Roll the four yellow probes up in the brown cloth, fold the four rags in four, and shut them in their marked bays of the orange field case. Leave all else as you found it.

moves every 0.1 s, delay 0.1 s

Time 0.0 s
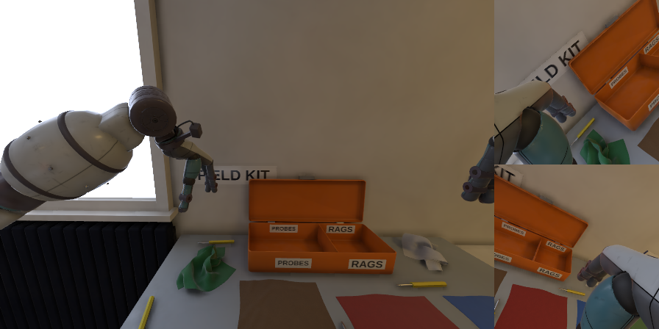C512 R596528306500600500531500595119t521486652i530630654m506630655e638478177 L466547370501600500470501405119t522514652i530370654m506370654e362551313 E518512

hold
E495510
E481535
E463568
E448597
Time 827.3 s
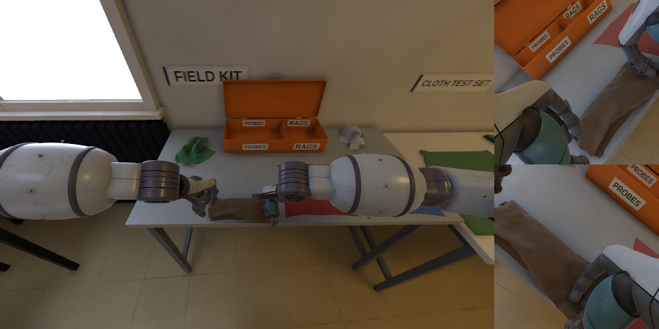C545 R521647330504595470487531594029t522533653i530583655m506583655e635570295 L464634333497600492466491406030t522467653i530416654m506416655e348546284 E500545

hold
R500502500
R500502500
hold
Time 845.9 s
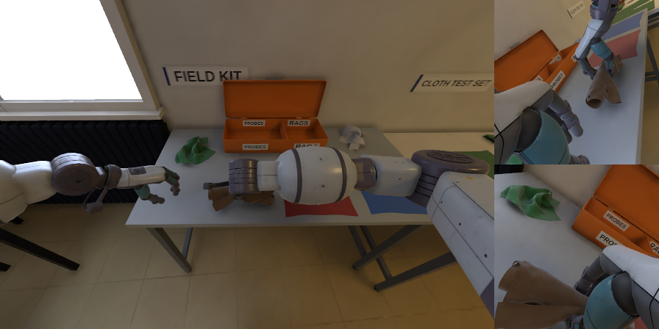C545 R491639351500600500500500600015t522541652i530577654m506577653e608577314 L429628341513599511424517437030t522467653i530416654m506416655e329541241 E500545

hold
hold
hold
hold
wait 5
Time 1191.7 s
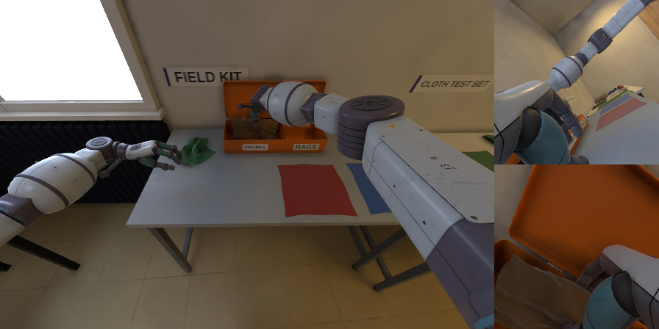C545 R510633463500599510500490599040t521529653i530589655m506590655e565555334 L423629379569572510429570490030t521467653i530417654m506417654e352593267 E500545

hold
Rt502525494i500484496
hold
hold
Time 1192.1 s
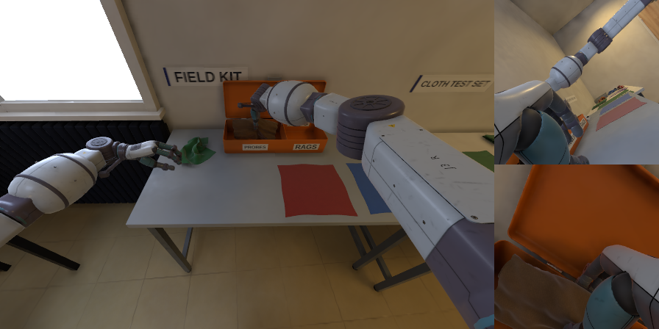C545 R510633463501600510500490600040t521528653i530589654m506590655e565555333 L423629379569572509429570490030t521467653i530417654m506417654e352593267 E500545

hold
hold
hold
hold
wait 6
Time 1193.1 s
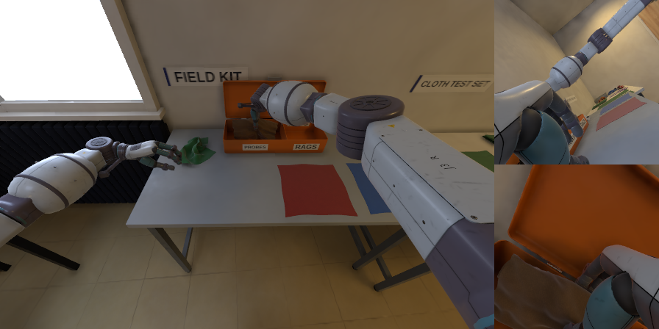C545 R510633463501600510500490600040t521528653i530589654m506590655e565555333 L423629379569572509429570490030t521467653i530417654m506417654e352593267 E500545

hold
hold
hold
R500500500
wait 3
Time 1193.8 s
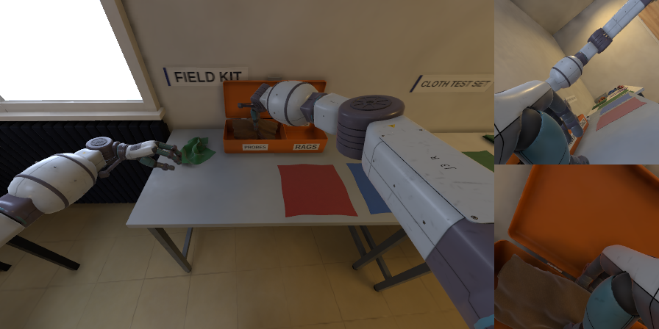C545 R510633463501600510500490600040t521528653i530589654m506590655e565555333 L423629379569572509429570490030t521467653i530417654m506417654e352593267 E500545

hold
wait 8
R500500500499500500500
R500500499
R500501497
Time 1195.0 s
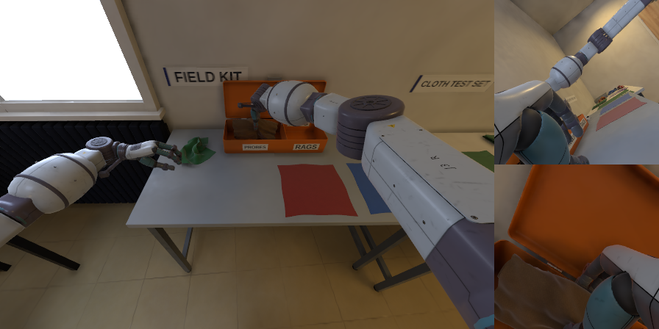C545 R510633463500600509500491600040t521528653i530589654m506590655e565555333 L423629379569572509429570490030t521467653i530417654m506417654e352593267 E500545

R500502495499499500500
R500502494498499501500
R500502494
R500502495498500500500
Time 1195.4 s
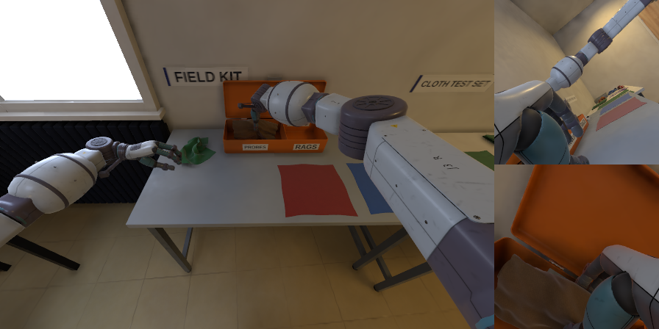C545 R510634461500600507500493600040t521528653i530589654m506590655e567555333 L423629379569572509429570490030t521467653i530417654m506417654e352593267 E500545

R500502495498500500500
R499502495497500500500
R500503495497500500500
R500502496497500500500
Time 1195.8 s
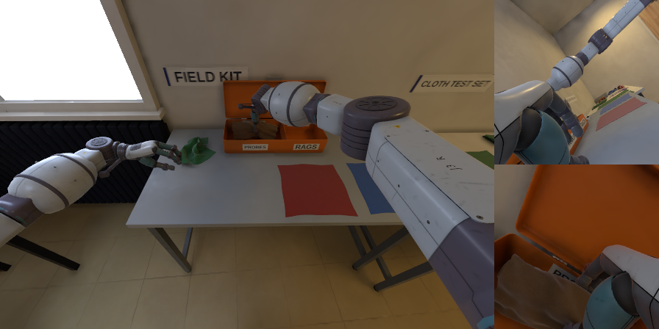C545 R510635459500600505500495600040t521528653i530589654m506590655e567555333 L423629379569572509429570490030t521467653i530417654m506417654e352593267 E500545

R501502496497500500500
R500502496497500500500
R500503495
R499503495498500500500
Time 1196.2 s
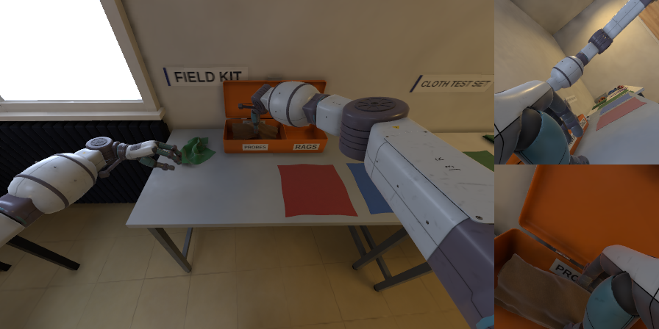C545 R510636457500600500500500600040t521528653i530589654m506590655e567556333 L423629379569572509429570490030t521467653i530417654m506417654e352593267 E500545

R500503495497500500500
R500503496497500500500
R500503496498500500500
R500503496498500500500
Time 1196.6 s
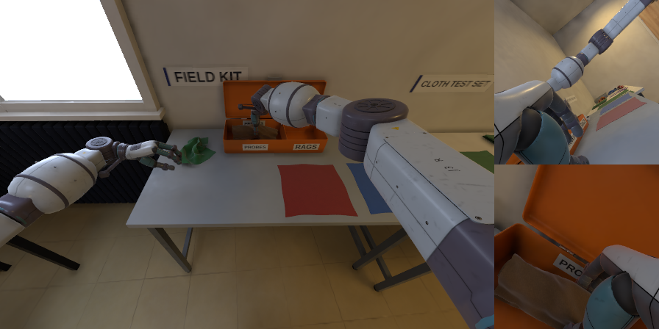C545 R510638455500600497500503600040t521528653i530589654m506590655e567556333 L423629379569572509429570490030t521467653i530417654m506417654e352593267 E500545

R500502497498500500500
R500502498
hold
R500500499
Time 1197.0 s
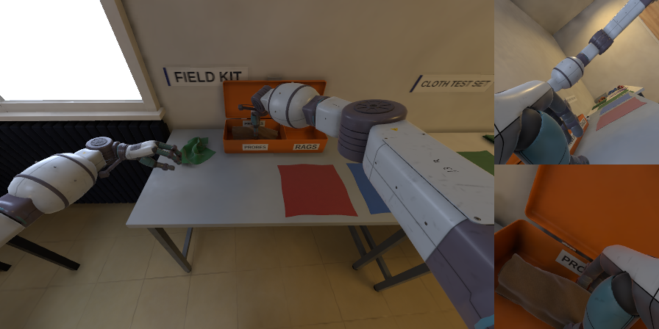C545 R510639454499600494500506600040t521528653i530589654m506590655e567557333 L423629379569572509429570490030t521467653i530417654m506417654e352593267 E500545

hold
hold
hold
hold
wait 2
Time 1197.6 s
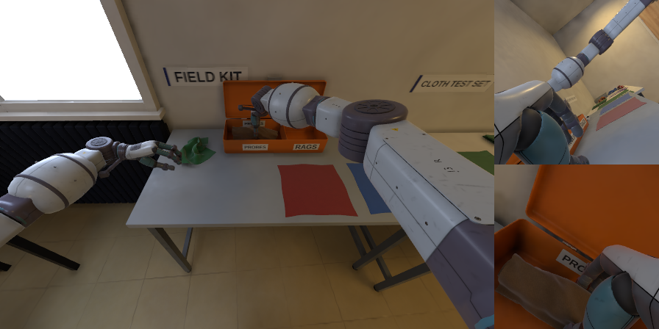C545 R510639454500600494500506600040t521528653i530589654m506590655e567557333 L423629379569572509429570490030t521467653i530417654m506417654e352593267 E500545

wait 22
R500500499499500500500
hold
R500501497499500500500
R500502496498500500500
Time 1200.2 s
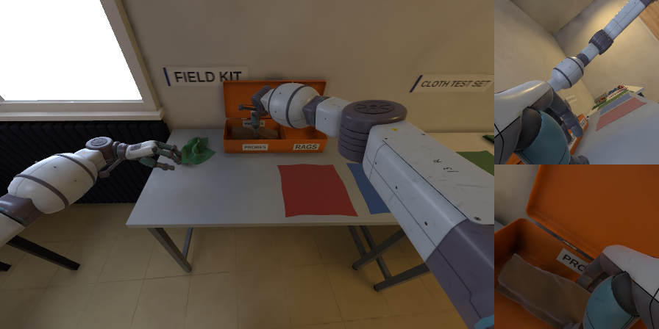C545 R510639453500600493500507600040t521528653i530589654m506590655e567557333 L423629379569572509429570490030t521467653i530417654m506417654e352593267 E500545

R500503496497500499500
R500503496
R499503495498500500500
R501503495497500500500
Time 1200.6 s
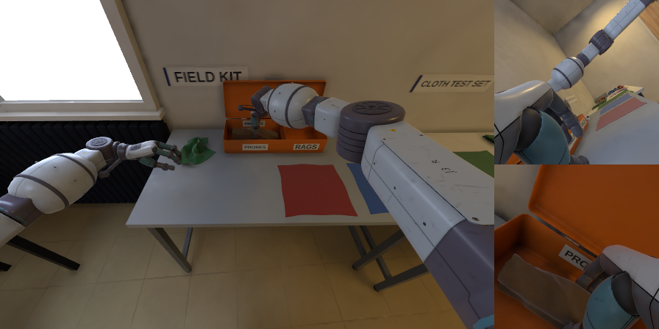C545 R510640452500600490500510600040t521528653i530589654m506590655e566558333 L423629379569572509429570490030t521467653i530417654m506417654e352593267 E500545

R500503496497500500500
R500503496497500500500
R500504496497501500500
R500503496
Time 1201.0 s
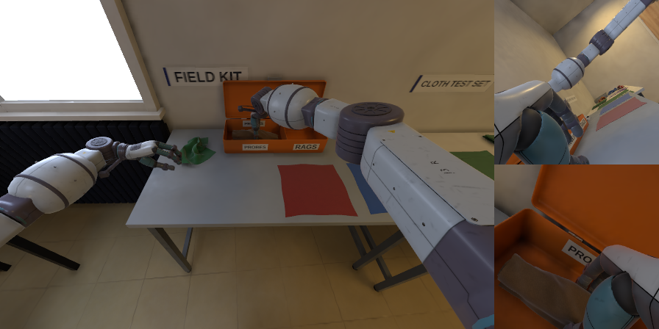C545 R510642450500599486500514599040t521528653i530589654m506590655e566558333 L423629379569572509429570490030t521467653i530417654m506417654e352593267 E500545

R500504496498500500500
R500504496497500500500
R500504496497500500500
R500503496497500500500
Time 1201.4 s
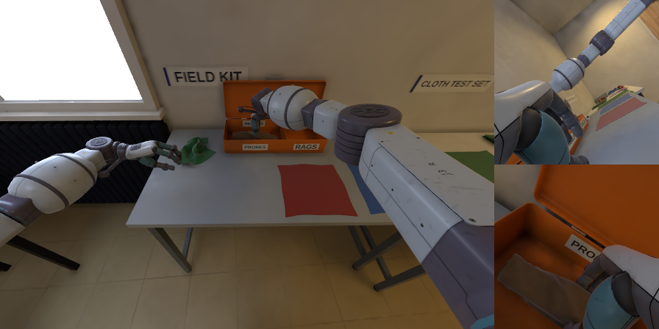C545 R510644448500598482500518598040t521528653i530589654m506590655e564560333 L423629379569572509429570490030t521467653i530417654m506417654e351593267 E500545

R501503496
R500503497498500500500
R500503497498500499500
R500502497498500499500
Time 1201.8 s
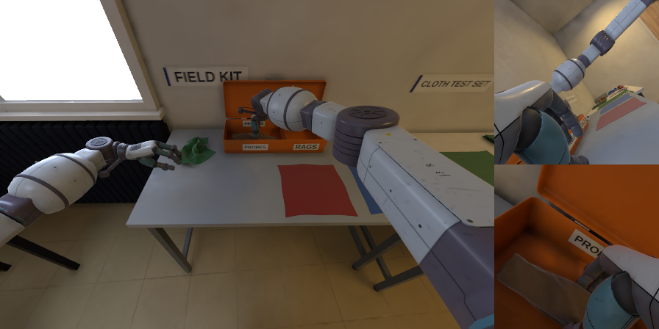C545 R510645446500598480500520598040t521528653i530589654m506590655e564560333 L423629379569572509429570490030t521467653i530417654m506417654e352593267 E500545

R500502498e497498501
R500501499499500500500e498498501
Re499498501
hold
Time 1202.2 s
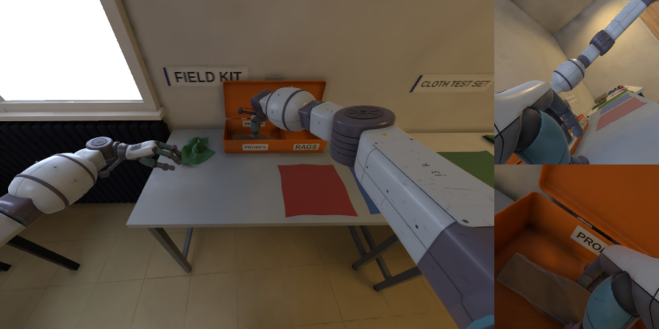C545 R510646445501597477500523597040t521528653i530589654m506590655e563560333 L423629379569572509429570490030t521467653i530417654m506417654e352593267 E500545

hold
hold
hold
hold
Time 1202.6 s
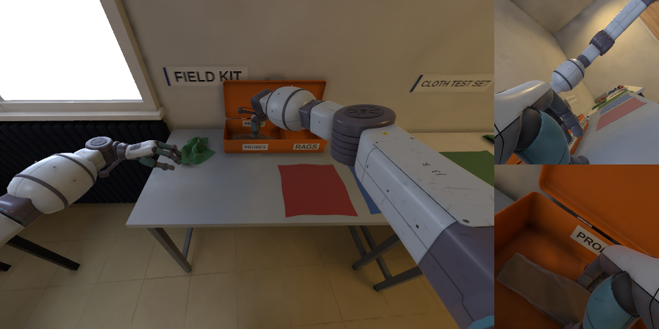C545 R510646445501597477500523597040t521528653i530589654m506590655e563560333 L423628379569572509429570490030t521467653i530417654m506417654e351593267 E500545

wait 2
R500500500
R500501499
R500502499499500501500
R500502499
R500502499
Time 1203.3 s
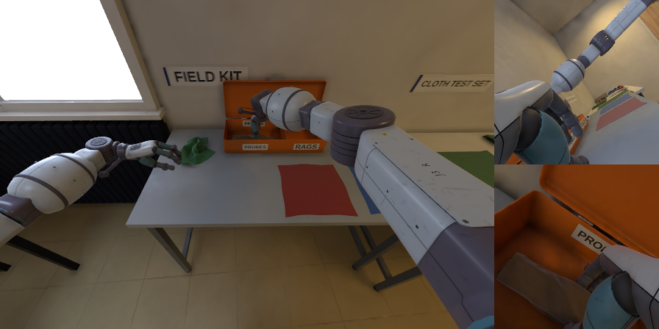C545 R510646445500597476500524597040t521528653i530589654m506590655e563560333 L423628379569572509429570490030t521467653i530417654m506417654e351593267 E500545

R500502499499500500500
R500502499
R499502499499500500500
R499503498
